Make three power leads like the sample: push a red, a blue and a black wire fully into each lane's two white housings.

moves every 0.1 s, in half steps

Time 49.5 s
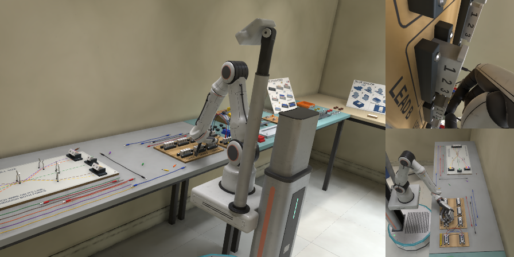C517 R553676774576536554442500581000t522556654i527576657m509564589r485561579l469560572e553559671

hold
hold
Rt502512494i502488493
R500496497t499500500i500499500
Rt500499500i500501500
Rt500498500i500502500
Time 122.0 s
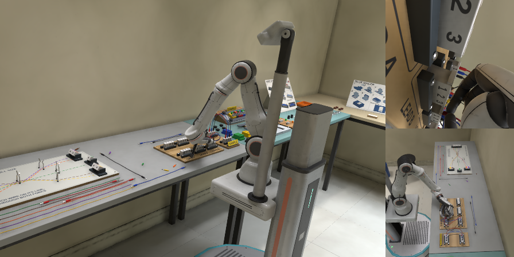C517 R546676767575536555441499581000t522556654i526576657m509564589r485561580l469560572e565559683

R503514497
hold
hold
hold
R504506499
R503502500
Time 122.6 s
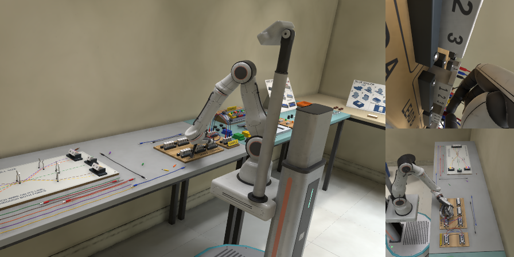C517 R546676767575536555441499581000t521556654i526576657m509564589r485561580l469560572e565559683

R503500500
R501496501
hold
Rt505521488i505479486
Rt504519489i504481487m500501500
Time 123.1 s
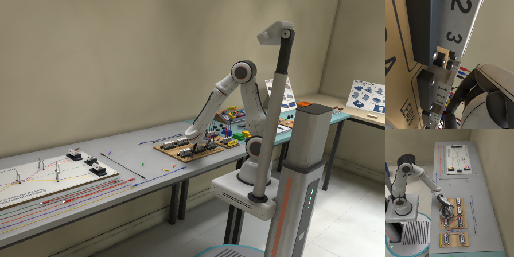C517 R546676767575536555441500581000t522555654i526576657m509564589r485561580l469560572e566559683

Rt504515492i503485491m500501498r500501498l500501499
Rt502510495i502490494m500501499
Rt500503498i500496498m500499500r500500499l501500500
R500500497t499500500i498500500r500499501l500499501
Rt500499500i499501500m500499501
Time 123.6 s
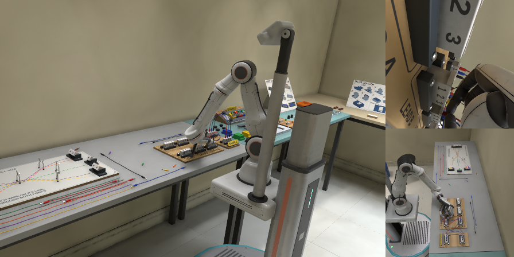C517 R546676767575536555441500581000t522555655i526577658m509563588r486561579l468560572e566559683

Rt500498500i499502500
Rt500497500i500503500l501500500
Rt500494500i499508500m500500503r500500502l501499502
Rt501493500i499509499m500499508r500499502l501498505
Rt501495500i499506499m500498512r500498509l501497507
Rm500498511r500498506l501499504
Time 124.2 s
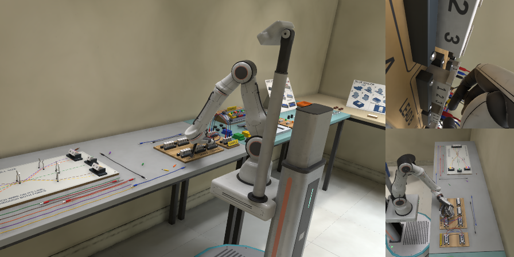C517 R546676767575536555441500581006t523547655i525586657m509562596r486559583l469557577e566559683

Rt501500500m500500503l502498505
Rm500500503r500498505l501498504
Rm500500503l501498504
R499498499m500500503r500499504l500500503
R494496494m499501503r500500503
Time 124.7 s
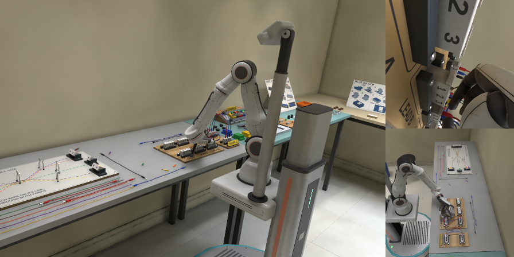C517 R546676766575536555441500581006t524547655i525587657m509561603r486556592l470555583e566559683

R487490490r500501502l500501502
R483482486
R476470482
R469462475l501500500
R459466459
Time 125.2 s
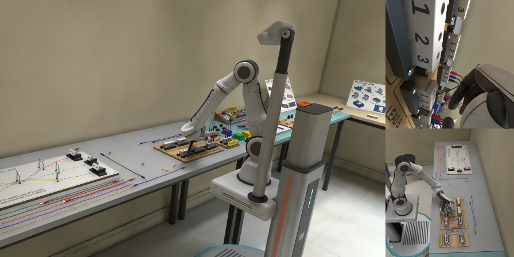C517 R540670762575536555441500581006t524547655i525587657m509562605r486557594l469556585e568557680

R450476442
R443490429m500500501
R438500421
R439504422497496500500
R448502428493492504500
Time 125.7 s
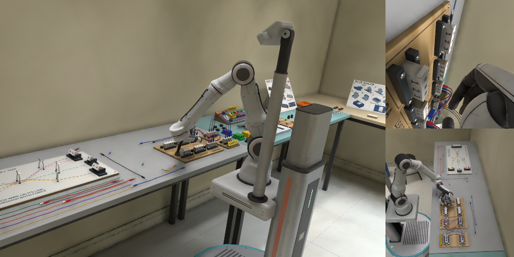C517 R524667743574536557439500579006t524547655i525587657m509561605r486557594l470556585e563559673

R462500439489484511500
R469496449484478516500
R473496453480474517500
R474496455479472518500
R476494459480470517500
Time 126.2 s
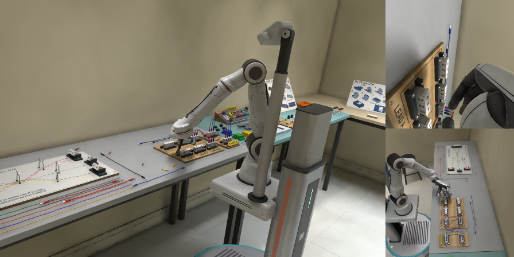C517 R513667729556552565424501565006t524547655i525587657m509561605r486557594l470556585e576555669

R474494458479470516500
R474496458476472513500
R474496458475472514500
R474496460476470513500
R474496460475470511500
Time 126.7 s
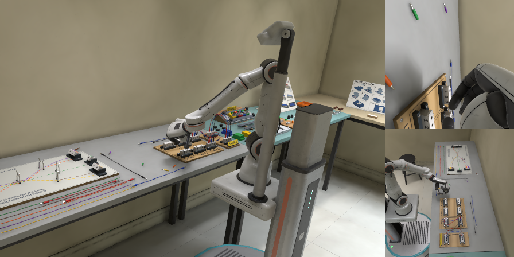C517 R504667718530570565409501541006t524547655i525587657m509561605r486557594l470556585e596552669

R474496460473470510500
R474496460473470510500
R473496462473472507500
R472496463473472504500
R472498463473472504500
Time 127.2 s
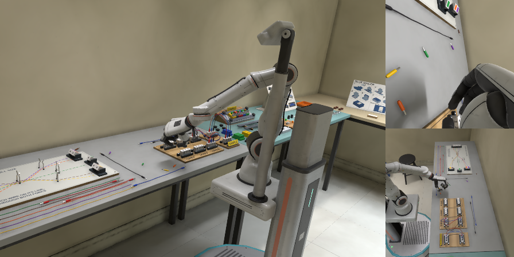C517 R495667706510584553401502515006t524547655i525587657m509561605r486557594l470556585e609553669

R473496465473472504500
R477496472477476503500
R480496480483482503500
R483498483484484501500
R483498483484484501500
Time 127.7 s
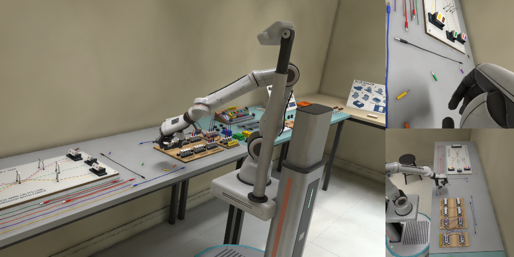C517 R489667698499592538400502494006t524547655i525587657m509561605r486557594l470556585e610554667

R484498484486486500500
R486500483487486499500
R486500483487486499500
R483498483487486499500
R483500480484484496500
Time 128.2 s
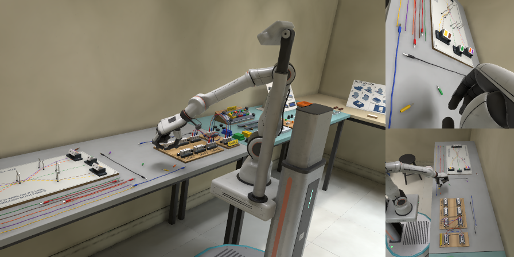C517 R484667692496596527402502480006t524547655i525587657m509561605r486557594l470556585e606553667

R479500476482480496500
R476500473480478497500
R472498469477476494500
R467498465476472493500
R466498463476472490500
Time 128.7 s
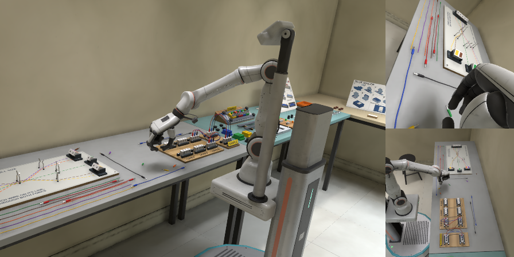C517 R476667683497600509409501459006t524547655i525587657m509561605r486557594l470556585e593552670

R466500463476470487500
R465502465476470487500
R465506465477472489500
R467516465480476489500
R470528462484482490500
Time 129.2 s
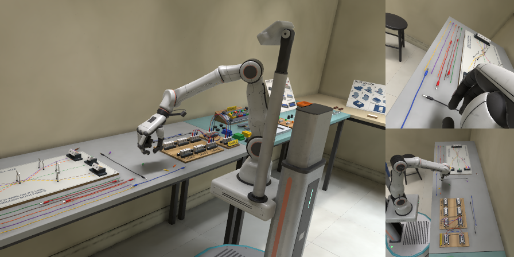C517 R467668672508599491423500436006t524547655i525587657m509561605r486557594l470556585e571556677

R470540462490490493500
R470546459
R470550459
R474544463499500501500
R482532473
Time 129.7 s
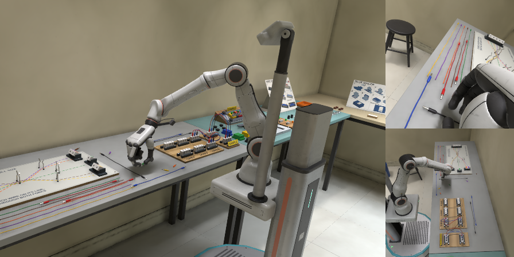C517 R458680661513598487427501432006t524547655i525587657m509561605r486557594l470556585e556562678

R490518482
R499506493
hold
hold
hold
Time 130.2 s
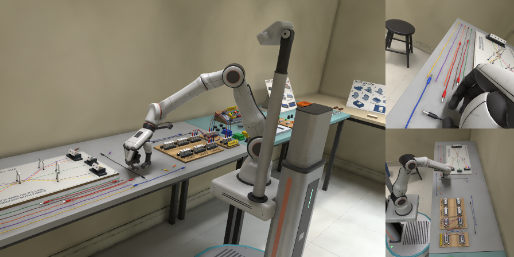C517 R457683658512598487427500432006t524547655i525587657m509561605r486557594l470556585e554563677

R501500501
R503502500
R506506497501498501500
R508512491501494501500
R513522484501492501500
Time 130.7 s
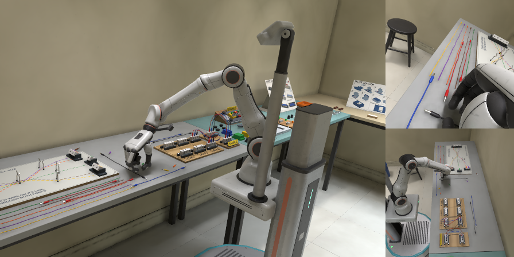C517 R457685657512599488429500430006t524547655i525587657m509561605r486557594l470556585e553564677

R516530482500490500500
R514528486500492500500
R510522493500496500500
R507514496
R504506499
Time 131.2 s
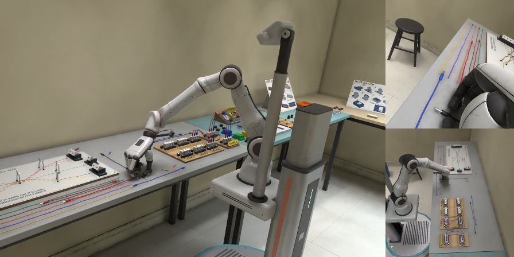C517 R460691654512599488432500427006t524547654i525587656m509561605r486557594l470556585e550565677

hold
hold
hold
Rt500503500i500496500
R503502500t500504500
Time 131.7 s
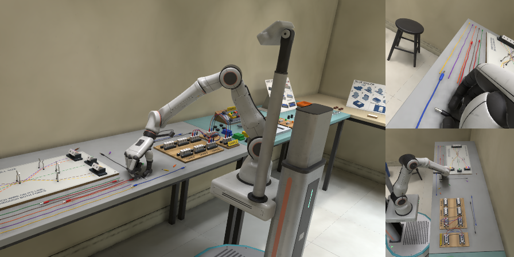C517 R460691654512599488432500427004t524548654i525585656m509561605r486557594l470556585e550565677

Ri500495500
Rt500503500i500495500
Rt500503500
Ri500495500
Rt500503500i500495500
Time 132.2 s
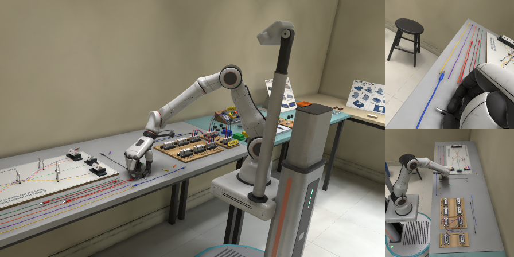C517 R460691654512599488432500427000t524553654i526580657m509561605r486557594l470556585e550565677

Rt500503500
Rt500503500i500495500
Rt501501499i501497499m500501499l500500499
Rt501502499i501497498m500501497r500500497l500500498
Rt501503499i501496498m500500496r500500496l500500497
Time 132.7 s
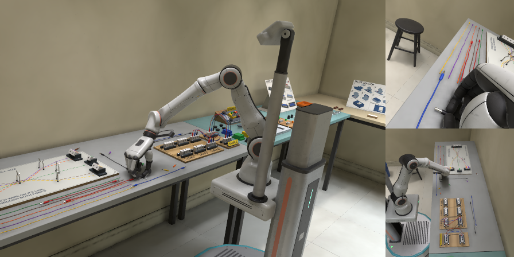C517 R460691654512599488432500427000t525554654i527577656m509562603r486557592l470556583e550565677

Rt500504499m500500496l500501497
Rr500501497
hold
hold
R503498500
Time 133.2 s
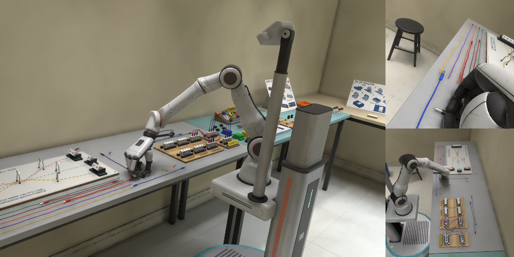C517 R460691654512599488432500427000t524555654i527577657m509562600r486558589l469557581e550565677

R503492500
R503482500
R501470501i500496498m500500499l501500499
R501466501t501504498m500500497r500500498l501500498
R501476501t501505498i501495498m500500496r500501496l501501497
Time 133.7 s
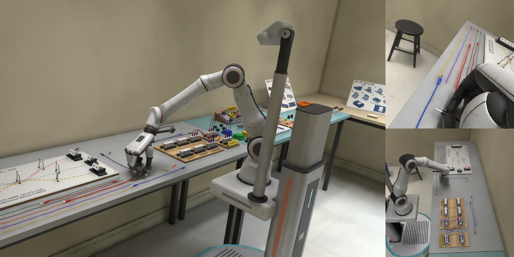C517 R460686654512599489432500427000t524555654i526577657m509562598r486558587l470557579e553564676

Rm500500496l500501497
Rt501506497m500500496r499501496l500501497
Ri501495497m500500496r499501496l500501497
Rm500500496l500501497
Rm500501496r500501497l500501497
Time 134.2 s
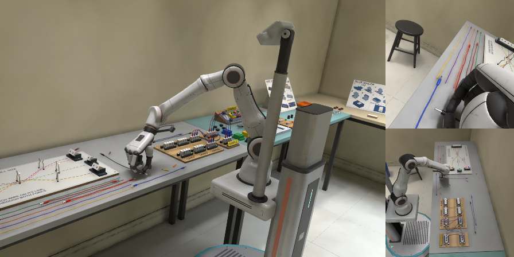C517 R460685654513599489432500427000t524555654i527577657m509562592r486559582l469559575e554563676

R501492501
R497478506m500502498r500502498l500500498
R489454511501502501500
R482428518503504503500
R476408524507508507500i501494497
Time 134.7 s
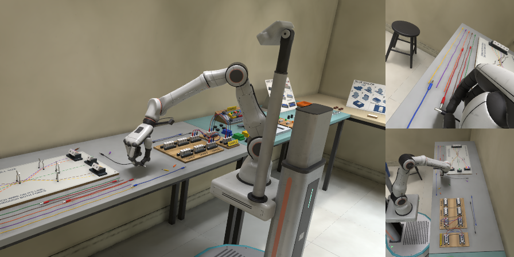C517 R456674658511599490430500428000t524555654i527577657m509564589r486561580l468559572e557562676

R476400527510514510500t501508496i501493496
R475398526514520511500t501509496i501492496
R473400527516520513500t502510495i502491495
R469402528517520514500t502512494i502489494
R465406533518520513500t502513493i502488493
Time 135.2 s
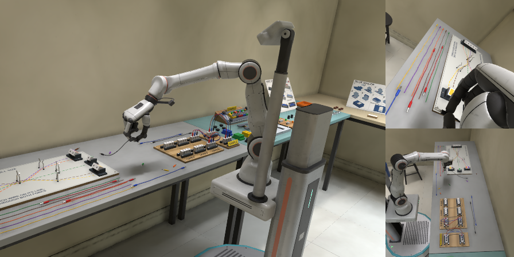C517 R448648666499600502418500442000t525555654i527576657m509564589r486561580l468559572e570556673

R460406534517520511500
R458406537517522511500
R459408538520522511500
R459408538521520510500
R459410538521520510500
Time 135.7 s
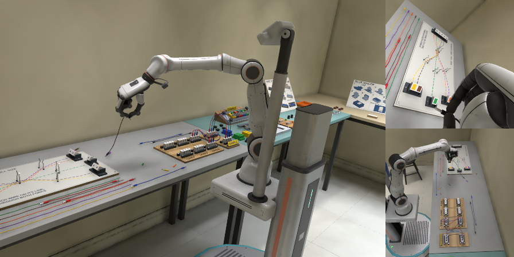C517 R436623677492598520408501460000t524555654i526576657m509564589r486561580l468559572e572556672

R460414540520520508500
R470426547520520508500
R486448562521520507500
R506472579521522507500
R521492592523522506500
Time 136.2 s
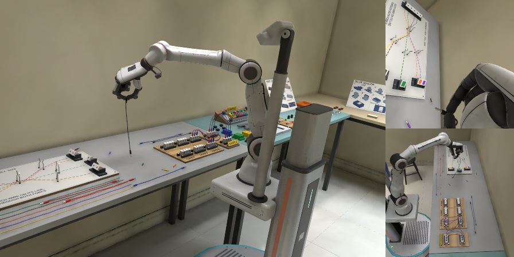C517 R432608695492592538402500479000t524555654i526576657m509564589r486561580l468559572e570556672

R530502598523520503500
R533508600524520501500
R533508603523520500500
R533510603523520500500
R533510603523520500500
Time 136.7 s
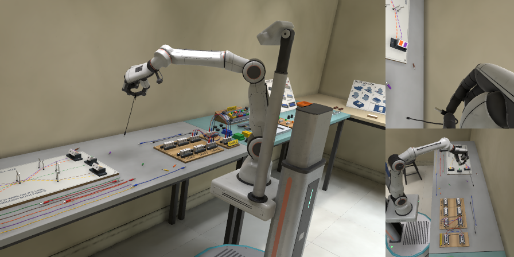C517 R440609723500583556400501498000t524555654i526576657m509564589r486561580l468559572e575555673

R531510602524522499500
R531508602524522499500
R531510605523522497500
R531510605523520497500
R531512605523520494500
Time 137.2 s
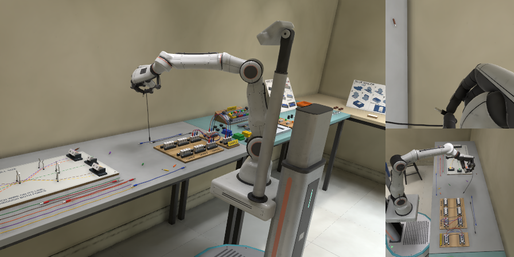C517 R448610752513571569402500518000t524555654i526576657m509564589r486561580l468559572e573556676

R531512605521522493500
R530510603521522493500
R531510605523520491500
R531510605523520491500
R528512602521520493500
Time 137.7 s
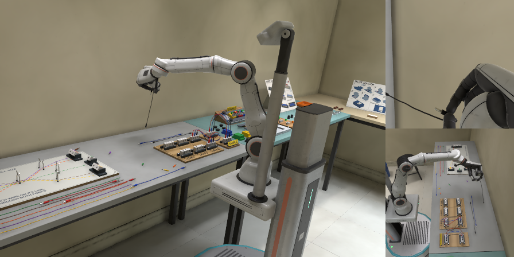C517 R457612780531557576407501537000t524555654i526576657m509564589r486561580l468559572e565559681

R528512596520520494500
R526510585517516494500
R523506571511510494500
R520508557507504496500
R520512551
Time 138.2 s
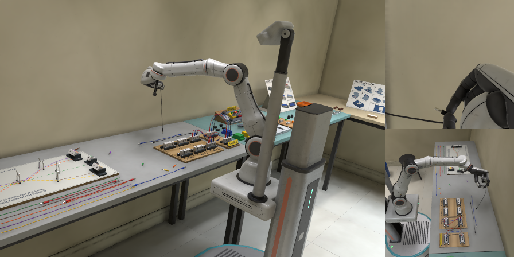C517 R463613800542548578412500547000t524555654i526576657m509564589r486561580l468559572e558563689

R518526538
R517546523t502509495i502492495
R514568508t501508496i501493496l501501500
R513582499t501506497i501495498m500500499r499500499
R521582490501502499500i501494497
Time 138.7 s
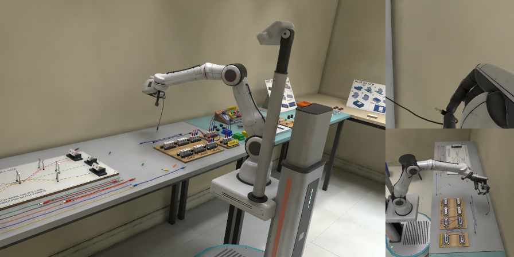C517 R466629804542547578412500547000t524555654i526577657m509564589r485561579l469560572e556565691

R535572482501508499500t501508496i501493496
R551560472503514497500t502509496i502492496
R566548462504520496500t502510495i502491495m500500501
R576540457504526496500t502512494i502490494
R582536457504528496500t502513493i502488493
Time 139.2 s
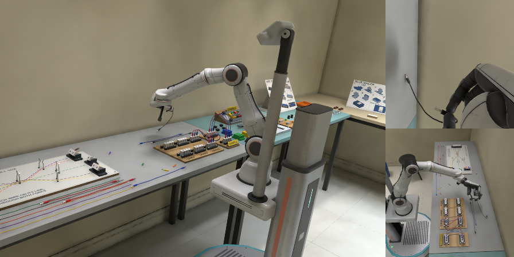C517 R483644794555543572421500561000t525555655i526577657m509564589r485561579l469560572e557564689

R583538456506528494500
R582536455504528493500
R581538456504528493500
R576536460504528493500
R566540465503524494500
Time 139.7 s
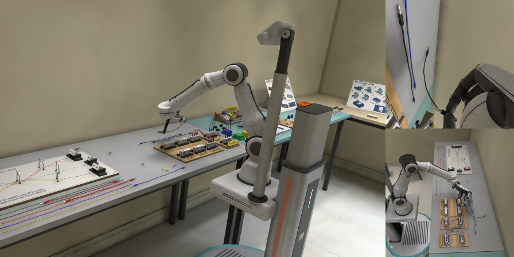C517 R504654782571537559436499577000t525555654i527576657m509564589r485561579l469560572e557563686

R548546472501516496500
R531550480501510496500
R520550486
R511544489
R508530491
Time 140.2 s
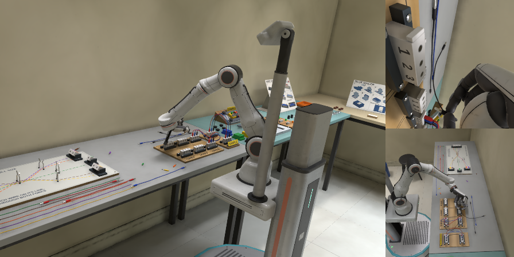C517 R510667777575535555441500581000t525555654i527576657m509564589r485561579l469560572e551567688

R507518496
R504506499t502511494i501490494
Rt501508496i500493496m500500499
Rt501506497i500495497
R503498500499500501500
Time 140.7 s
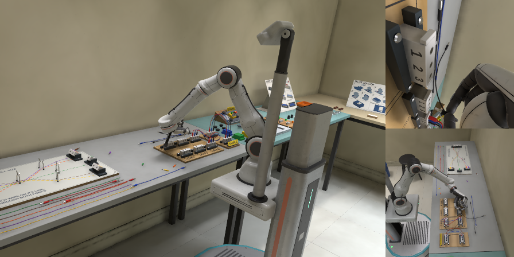C517 R511668777576536555441500581000t524555655i526577657m509564588r485561579l469560572e550567688

hold
Rm500500501
hold
hold
hold
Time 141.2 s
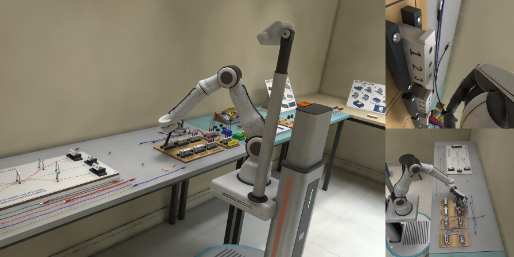C517 R511668777575536555441500581000t525555655i526577657m509564589r485561579l469560572e551567688

hold
hold
hold
hold
hold
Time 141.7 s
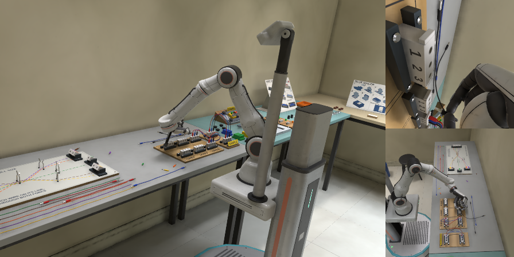C517 R511668777575536555441500581000t525555655i526577657m509564589r485561579l469560572e551567688

hold
hold
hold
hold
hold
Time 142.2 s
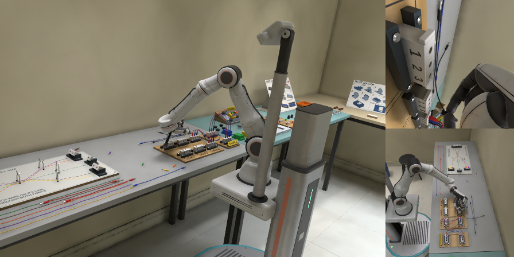C517 R511668777575536555441500581000t525555655i526577657m509564589r485561579l469560572e551567688

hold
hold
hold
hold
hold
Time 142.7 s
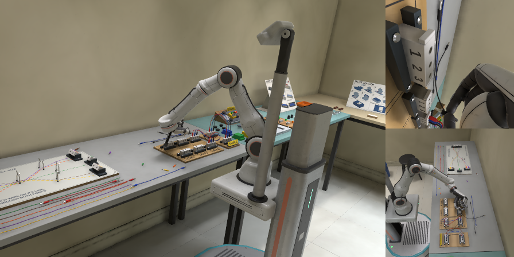C517 R511668777575536555441500581000t525555655i526577657m509564589r485561579l469560572e551567688

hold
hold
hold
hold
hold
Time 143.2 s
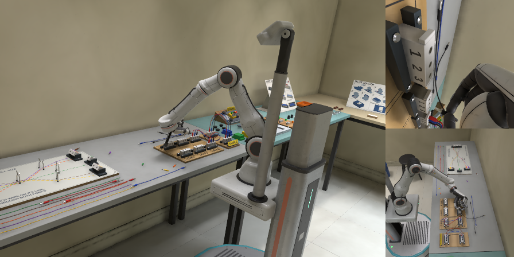C517 R511668777575536555441500581000t525555655i526577657m509564589r485561579l469560572e551567688

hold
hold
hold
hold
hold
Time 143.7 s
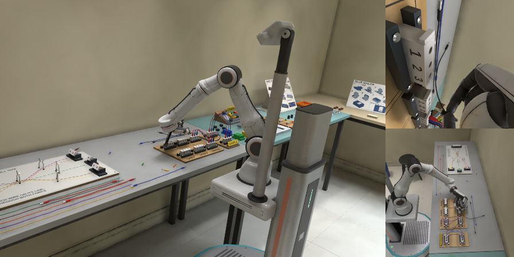C517 R511668777575536555441500581000t525555655i526577657m509564589r485561579l469560572e551567688

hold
R504506499
R507512499
R507512499
R503508500
R501506499
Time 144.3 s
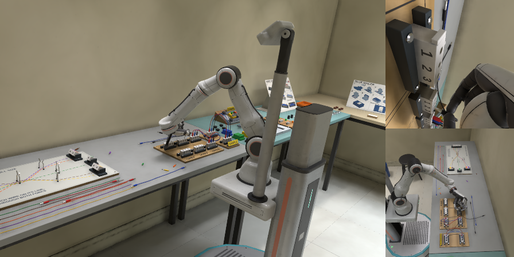C517 R512671777575536555441500581000t525555655i526577657m509564589r485561579l469560572e549568689

R501504499
R503502500
hold
hold
hold
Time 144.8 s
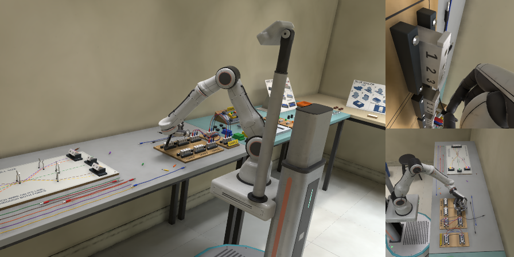C517 R511672777575536555441500581000t525555655i526577657m509564589r485561579l469560572e549568689

R500500497t502509495i502492496r500500501l501499501
R497504494t502511494i502490495
R497508494
R497510494t502514493i502487493r500500499
R500510494t503516491i503485491l500500499
